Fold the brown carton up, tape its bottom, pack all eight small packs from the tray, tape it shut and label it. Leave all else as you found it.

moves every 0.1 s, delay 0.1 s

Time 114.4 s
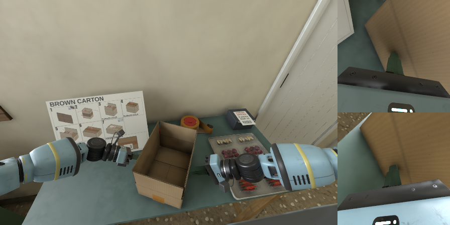C540 R522641320417553520453416528000e626567286 L476640335591540505533435431000e389580277 E491540

hold
R505498498 L497497501
R515494494500500501540 L488494504e496504495
R521486492500500500540 L481485508e491502492
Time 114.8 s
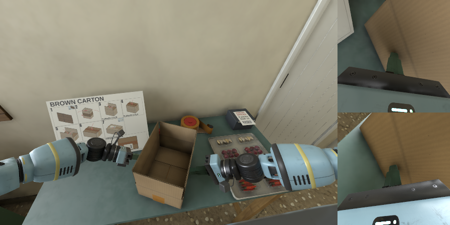C540 R523640320417552520453416528000e627567285 L476640335591540504532435431000e389580277 E491540

R522478492500500500540e518480481 L480475507e487497491
R518474494500499500540e515479482 L482464506e485493490
R514477495501497499539e511480486 L485460504501501500500e486493490
R511482496502493497500e507482491 L490466502502503500500e491494493
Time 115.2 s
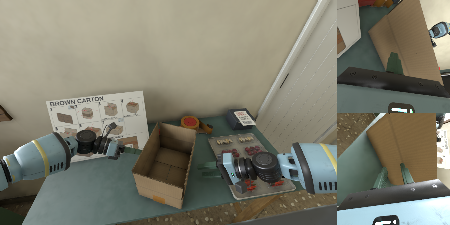C540 R532632316417552520453416528044e634559277 L468630338591540504532435432000e384579273 E491540

R512488495503489494500e505486493 L493477498504506501500e495494498
R514493495504485492500e504491494 L496483494507509503500
R516496495506481490500e503496494 L496485491509512504500
R518498494508477488500e502499496 L497487488512516504500
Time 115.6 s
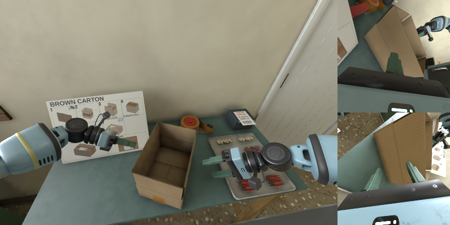C540 R537626314419558509444419515068e637553274 L465618337591542499527440425000e381576271 E491540

R519501493509473486500 L497488486515520505500
R519505494509472485500 L498492482516522506500
R519504496509473486500 L498491482518523507500
R518504496508474487500 L498495483516522507500
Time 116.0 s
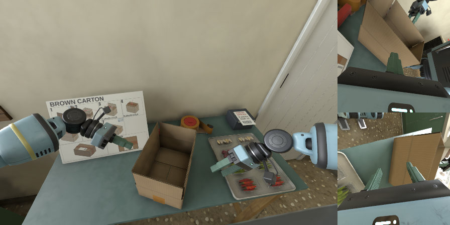C540 R544626312430571492430430485068e637552274 L463614332586549486511456411000e381571273 E491540

R516504496507477488500 L499496485514520506500
R515504497507478488500 L499497486513518505500
R515504497507478488500 L499496487513518505500
R515503498507478488500e493491511 L498496487513518505500
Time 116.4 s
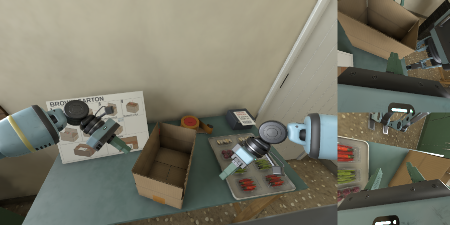C540 R553628310454586478432450447068e634550278 L462611324573563473481481404000e381567275 E491540

R516503498507478489500e493491510 L498496487514518505500
R516503498507478489500e494495508 L498496488514518505500
R516504498507479488500e496501506 L498497488513518505500
R516503499507479488500 L499496488513518505500
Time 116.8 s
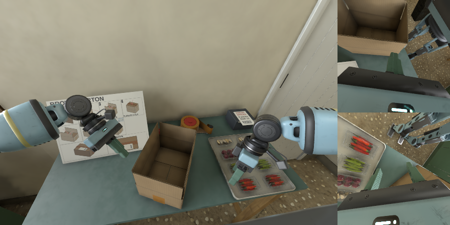C540 R559629309474593476445465424068e632547283 L462610319561573469459496409000e381563276 E491540

R516503499507478488500 L498497488513518505500
R516502500507478489500 L498496489513517505500
R516502500507479489500 L498496488513517505500e498488501
R516502500507479489500 L498496488514518505500e498487500
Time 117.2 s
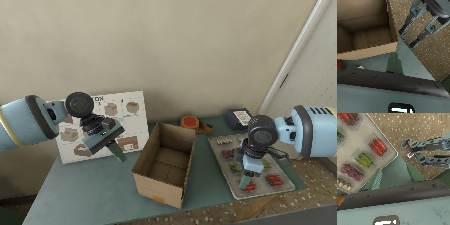C540 R567631309501599483472484405068e630547285 L461608313545585471433510427000e381560277 E491540

R515502501507478488500e499504502 L498496489514518505500
R515501501507478488500 L498495490513518505500
R514502500506480489500 L498496490513517505500
R509501501504488494500 L499495490513518505500
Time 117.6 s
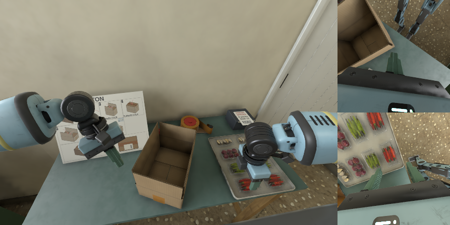C540 R574632309521598498503497400068e629548286 L460606309531593479415517451000e380555277 E491540

R503500500502496498500 L498495490513518505500
L499495490513518505500
L499495490513517505500
L499495490514517505500
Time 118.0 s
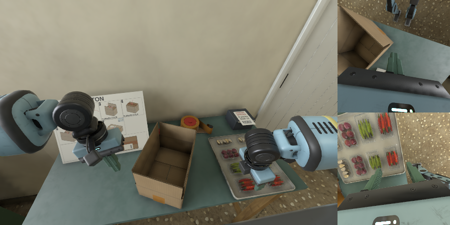C540 R577632309527596504515500401068e629548286 L459604305520597490405517476000e380551276 E491540

L499495490514518505500
L499495490513518505500
L500494491513518505500
L500494491513518505500e498490499
